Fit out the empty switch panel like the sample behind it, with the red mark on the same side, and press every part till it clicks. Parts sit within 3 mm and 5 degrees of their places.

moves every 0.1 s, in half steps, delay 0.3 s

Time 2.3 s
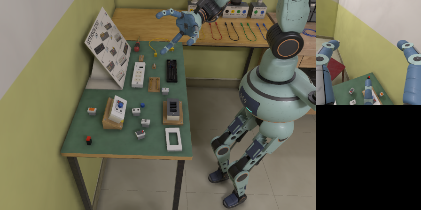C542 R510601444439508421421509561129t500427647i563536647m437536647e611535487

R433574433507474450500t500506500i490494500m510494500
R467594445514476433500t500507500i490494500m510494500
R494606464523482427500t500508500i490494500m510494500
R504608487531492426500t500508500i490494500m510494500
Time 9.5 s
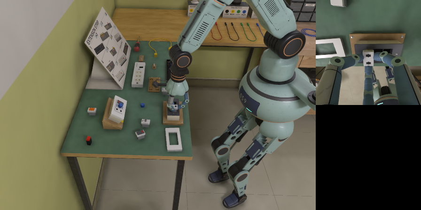C542 R521692460497600500553502584021t500481646i517509646m485509646e570557473

Ri485488491m512493494
hold
Rt501511495i488490493m509494495
Rt500504499i495496498m504498499
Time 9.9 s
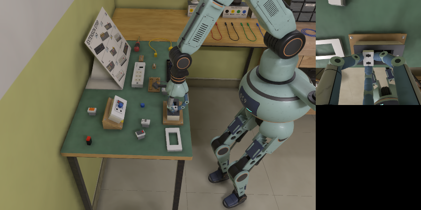C542 R521694460497600500553502584021t500481646i517509646m485509646e569558472

Rt500499500i501500500m499500500
Rt500497500i502501500m498501500
Rt500495500i504502500m496502500
Rt500490500i508505500m490506500
Rt500492500m491505500
R500500500t500496500i504503500
hold
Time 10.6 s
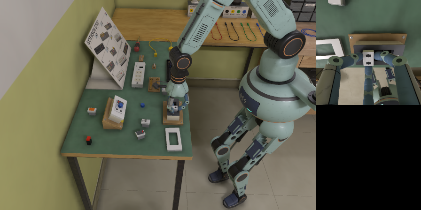C542 R521694460497600500553502585030t500476647i521511647m482511646e568558472

R500492500
R500482500
R494478501500500498500
R486480501
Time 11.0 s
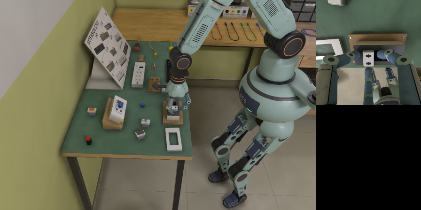C542 R521694460498600500553502585044t500470647i526515647m474515646e569558472

R473486501500500498500
R464494500500500498500
R465500500500500498500
R471504501500500498500
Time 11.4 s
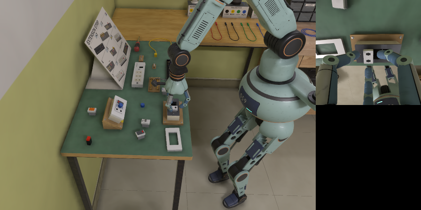C542 R520690460498600500553501585044t500470647i526515647m474515646e570557473

R484508501
R496516499
R502520498
R504526499m499500501
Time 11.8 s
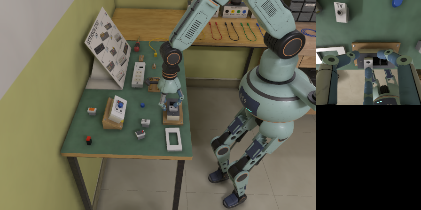C542 R512689461500600500553500585044t500470647i526515647m474515646e566561473

R504534501m498500503
R504540501
R504540501m495502506
R500536500m493503508
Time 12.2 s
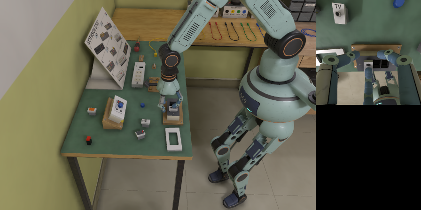C542 R513692461501600500553500585042t500470647i526515647m477514642e565562473

R498534500m491505510
R494528499m489506511
R488504498m486507512
R484476499m485508512
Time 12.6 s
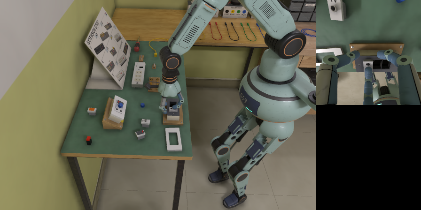C542 R514694461502600500553499585039t500470647i526515647m480511640e564563473

R490478500m485507508
R498488500m494503502
Rm505498496
Rm508496495
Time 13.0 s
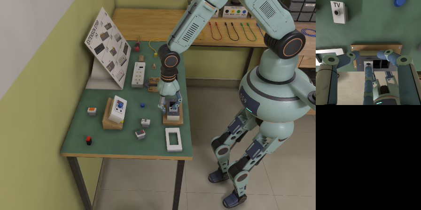C542 R512690461501600500553500585048t500470647i526515647m469518651e566561473

Rt500497500i502501500m503498496
R499490506500498500500
R499478516500492500500i502501500
R501480541500470500500i501501500
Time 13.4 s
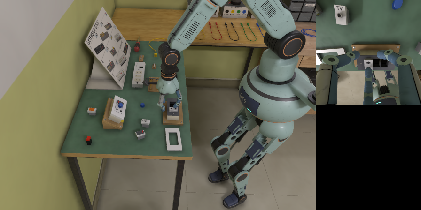C542 R512690461500600500553500585045t500470647i526515647m473516648e566560473

R501488565500446500500
R499494573500430500500
R500498571500422500500
R500500569500416500500
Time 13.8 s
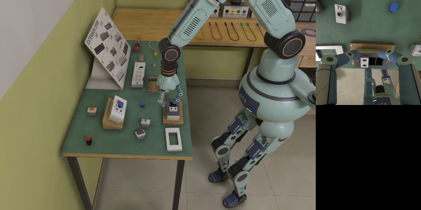C542 R512686467500600500539500592050t500467647i528516647m471516647e568558477

R500500567500414498500
R500500567500416498500
R500502569500418500500
R500506571500422500500
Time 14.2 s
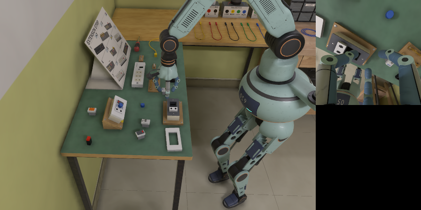C542 R512685482500600500481500598050t500467647i528516647m471516647e568557484

R500510569500430500500
R499516553500450500500
R501520531500474500500
R500514514500490500500
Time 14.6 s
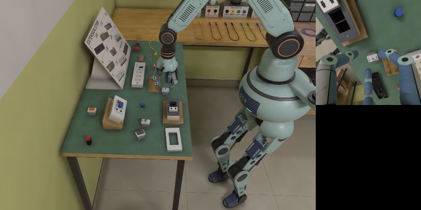C542 R512686496500600500434500575050t500467647i528517647m471516647e568557490

R499506504
hold
hold
R502518502
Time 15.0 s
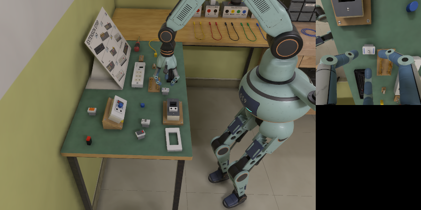C542 R512689504500600499418500557050t500467647i528517647m471516647e565559494

R502538502502502500500
R500546502
R500542502
R500530500
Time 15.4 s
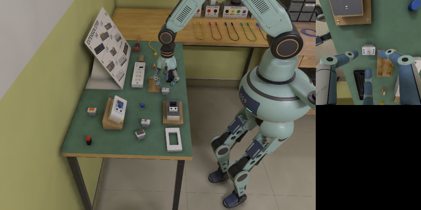C542 R512693504500600500418500557050t500467647i528517647m471516647e563561494

R502520500
R500510500
hold
hold
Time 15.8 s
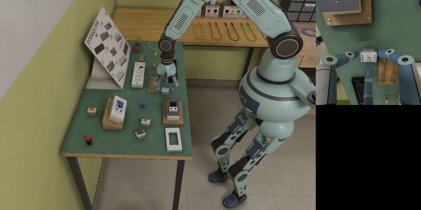C542 R512700504500600500418500557050t500467647i528517647m471516647e559566494

hold
Rm504498501
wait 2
Rm505498500
Rm505497500
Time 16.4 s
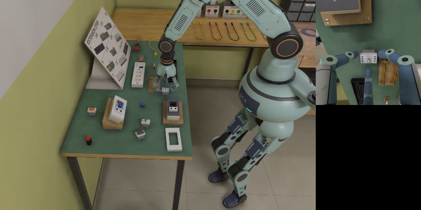C542 R512701504500600500418500557048t500467647i528517647m474515648e559566494

Rm505497500
Rm506497499
Rm506497499
Rm505497499
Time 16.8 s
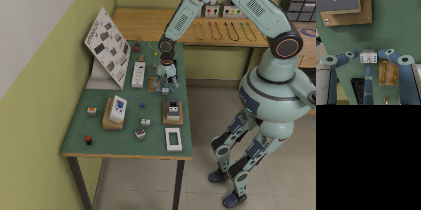C542 R512701504500600500418500557044t500467647i528517647m479512648e559566494

hold
hold
Rt500512500i490494500m505497500
hold
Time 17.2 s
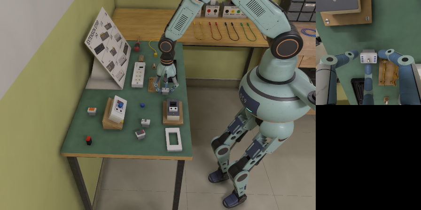C542 R512701504500600500418500557040t500467647i528517647m485509647e559566494

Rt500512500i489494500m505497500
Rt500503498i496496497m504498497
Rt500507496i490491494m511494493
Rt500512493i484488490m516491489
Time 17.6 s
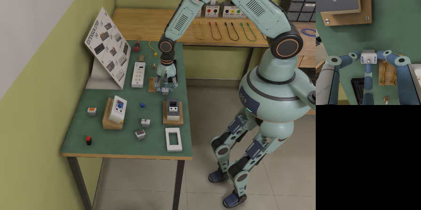C542 R512701504500600500418500557030t500474648i524515648m488507647e559566494

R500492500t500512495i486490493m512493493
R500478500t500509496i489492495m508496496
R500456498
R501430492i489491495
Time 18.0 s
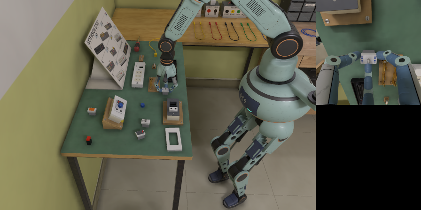C542 R512700504500600500418500557027t500474646i523514646m490505645e559565494

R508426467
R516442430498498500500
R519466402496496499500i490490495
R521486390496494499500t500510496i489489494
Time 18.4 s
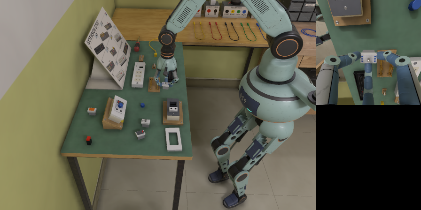C542 R513687501500600500418499558027t500474646i523515646m491505645e567557492

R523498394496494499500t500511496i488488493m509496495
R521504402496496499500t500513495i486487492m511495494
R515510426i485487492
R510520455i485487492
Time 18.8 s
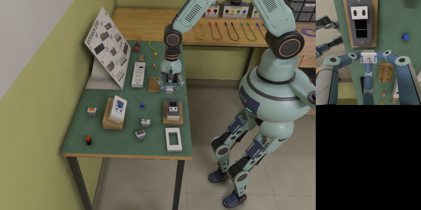C542 R517683482500600499416500555027t500474646i523514646m491505645e572554485

R503520480t500512496i488488494m508496496
Rt500510497i490489495m505498498
hold
hold
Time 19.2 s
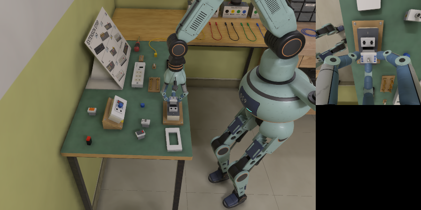C542 R519686468500600498416501554026t500474646i523514646m491505645e572555477

Rt500510496
R500500500498498500500
R502504502496498499500
R503506507494500499500t500511496i489488494m506497497
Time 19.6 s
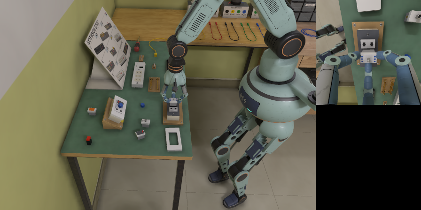C542 R519687468500600497416502554027t500473647i524514646m491505646e571555478

R501508504
R500510502t500512496i488487494
R500512500t500512495i488487493m506497496
R502512500i487487493
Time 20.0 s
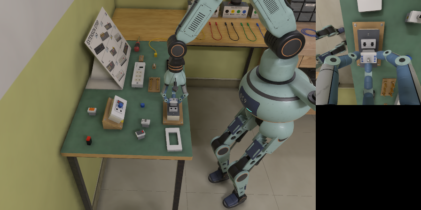C542 R520687468500600494415503553027t500473646i524514646m491505645e571555478

R500512500t500513495
R500512500i486486493m506496497
R500510500i486486492
R500510500
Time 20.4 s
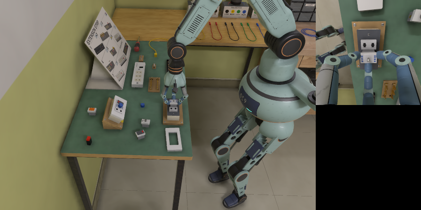C542 R520690468501600494415504553027t500473646i524513646m491505645e569556478

R500514500t501514495m508496496
R500514500i486486492
R500512500m507496496
hold
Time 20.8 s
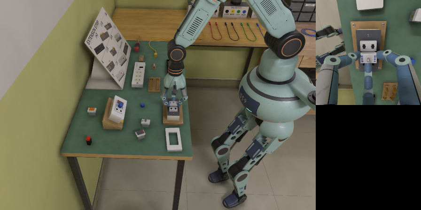C542 R520692468500600494415504553026t500473646i524513646m492505645e568558478

hold
hold
R500500500t501514494i486485492m506497497
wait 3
Rt500509496i490491495m504498498
Rt500502499i498498499m501499499
Rt500499500i501501500m499501500
Rt500497500i503501500m497502500
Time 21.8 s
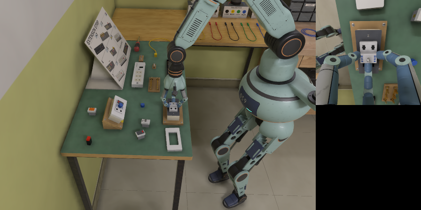C542 R520694468500600494415504553028t500473646i524513646m491505645e567559478

Rt500494500i505503500m492505500
Rt500492500i507504500m483510501
Rt500497500i504502500
Rt500502500i499499500
R500498500
R500490500i497499500m498501500
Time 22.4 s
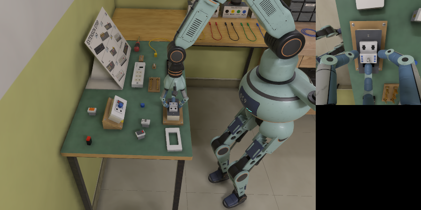C542 R520694468500600494415504553042t500466646i529516646m483510645e567559478

R500482502500500498500
R495476503499500496500
R487476506499500494500
R474484508498500489500
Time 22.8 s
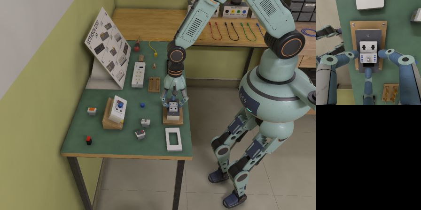C542 R520692468501600494415504553048t500468646i528516646m473516646e568558478

R470492509498500487500
R472498509498500487500
R481504507499498492500
R491512503
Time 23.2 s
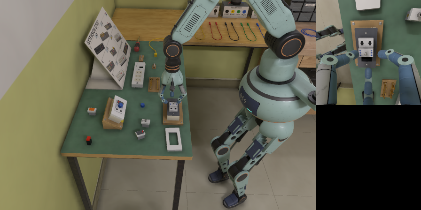C542 R516688470507600493416510553048t500468646i528516646m473516646e566559480

R498518500500500500500
R502522498
R504526499
R506532499500500500500
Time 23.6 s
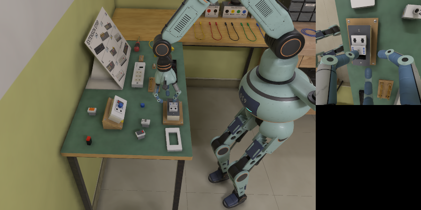C542 R513689471512599492416514552048t500468646i528516646m473516646e563562480

R506536499t500497502
R506534499t500496503
R504536499t500495504
Rt500493506
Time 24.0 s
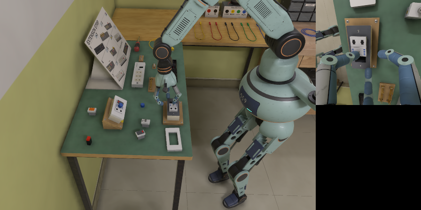C542 R514692470513599491416515552046t500471644i528516646m473516646e561564480

R500524502t500492507
R495496503t500490507
R493476505t500490506
R496478501t500491503
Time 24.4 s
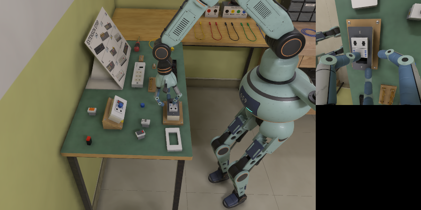C542 R514692470514599490416517552044t500473643i528516646m473516646e561564480

Rt500501499
Rt500504497
Rt500505497
R498496498500498500500t500502498i501500500m499501500
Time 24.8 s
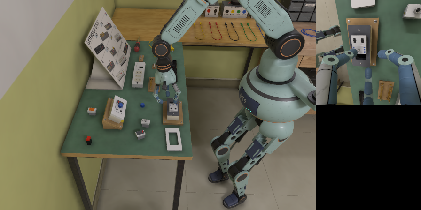C542 R513689471512599492416515552051t500462650i528516646m473516646e563562480

R495490491500492502500
R489486482498480502500t500499500
R481490470495456503500
R476494463495434507500
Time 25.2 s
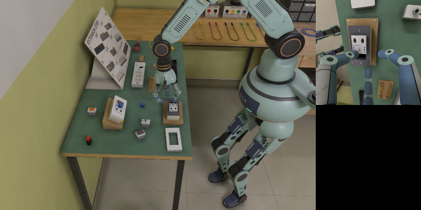C542 R513688471512599492416514552048t500468646i528516646m472516646e563562480

R474498463492422509500
R476498463492418509500
R478500466492414509500
R480500466492414509500
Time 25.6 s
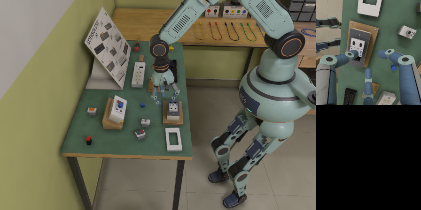C542 R509686465511599493404512523050t500467646i528516646m472517646e563562477

R481502468493414507500
R481500470495414507500
R481500472495414507500
R483500471495414507500
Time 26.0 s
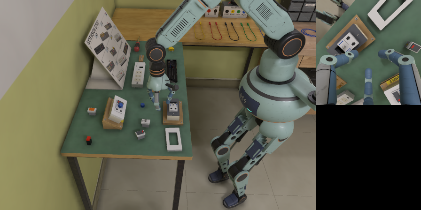C542 R504686457509599494408506461050t500467646i528516646m472517646e562565474

R483500471495414507500
R481500472495414507500
R481502472497414506500
R483500471497414506500
